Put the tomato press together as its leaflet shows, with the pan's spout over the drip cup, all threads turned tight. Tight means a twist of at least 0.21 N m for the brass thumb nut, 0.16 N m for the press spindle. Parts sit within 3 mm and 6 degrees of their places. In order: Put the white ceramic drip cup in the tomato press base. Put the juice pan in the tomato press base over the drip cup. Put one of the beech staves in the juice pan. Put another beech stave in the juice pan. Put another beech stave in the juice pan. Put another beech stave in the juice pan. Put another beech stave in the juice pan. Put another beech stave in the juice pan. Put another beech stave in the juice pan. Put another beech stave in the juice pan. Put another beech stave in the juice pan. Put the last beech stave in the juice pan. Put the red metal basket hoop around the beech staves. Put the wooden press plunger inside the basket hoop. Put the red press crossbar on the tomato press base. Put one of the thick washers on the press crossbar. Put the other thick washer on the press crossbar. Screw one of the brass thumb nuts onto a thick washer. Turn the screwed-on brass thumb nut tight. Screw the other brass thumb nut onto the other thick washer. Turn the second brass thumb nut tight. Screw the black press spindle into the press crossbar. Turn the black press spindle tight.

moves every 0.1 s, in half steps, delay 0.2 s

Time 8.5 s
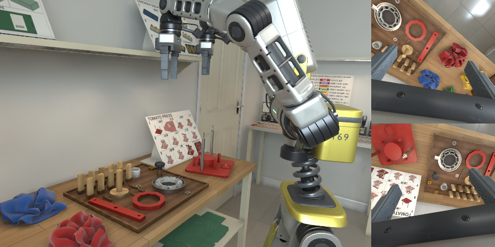C511 R522508546500600500478500402110e587478570 L484511470500600500478500402110e529476420

B508499427
B509499423
B509500421
B509500419
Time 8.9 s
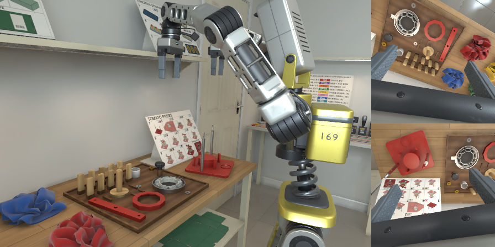C511 R540508565500600500455500411110e608479572 L485511500500600500455500411110e517476438

B509499418
B509499418
B509499419
R502500499 B509499420
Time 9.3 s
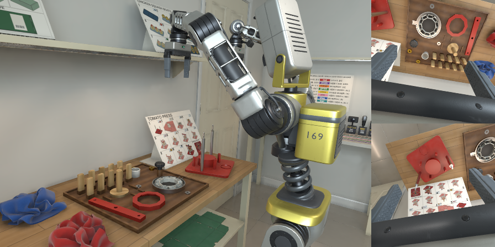C511 R563508578500600500434500425110e630479568 L494511529500600500434500425110e509476462

B509500423
B509500426
B508499429
B507499433
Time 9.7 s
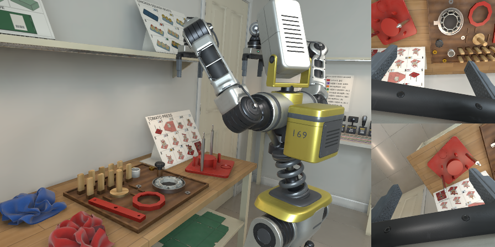C511 R587508585500600500418500443110e650479559 L508511554500600500418500443110e507476485

R500500500 B507500438
B507500443
B506500449
B505500456
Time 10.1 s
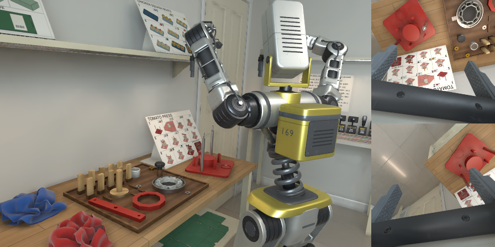C511 R606508586500600500409500458110e664479549 L522511570500600500409500458110e509476504

L499500498 B504500463
B503499470
B502500478
R498500501 B502500485
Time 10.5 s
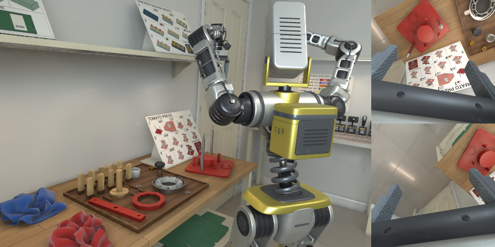C511 R619508585500600500405500470110e672479541 L534511580500600500405500470110e512476515

L497500499 B501500493
hold
hold
hold
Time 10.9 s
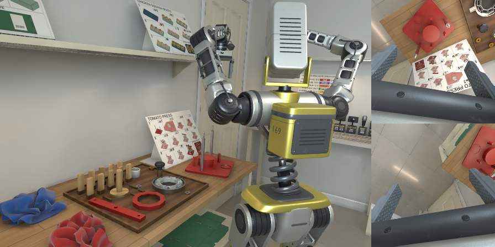C511 R623508585500600500403500474110e673478539 L537512582500600500403500474110e513476517

hold
hold
L497502499
L493512497497494499500
L486528497492488498500e475516508
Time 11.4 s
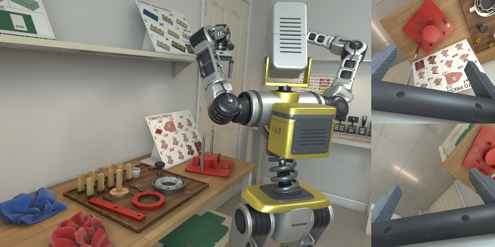C511 R623508585500600500404500474110e673478540 L537512582500600500403500474110e513476517

L477546493489482497500e457528514
L468562489486474497500e443536513
L462574483486468497500e433546512
L457582479486464499500e424558509
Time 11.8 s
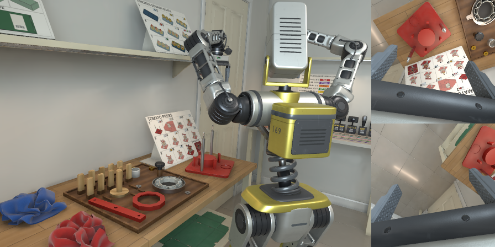C511 R623508585500600500404500474110e673478539 L532521580502600492408499461110e504481519

L454586474487458501500e419570505
L451588469489454502500e415578495
L450586463493450504500e415584483
L448582461496446505500e421586473
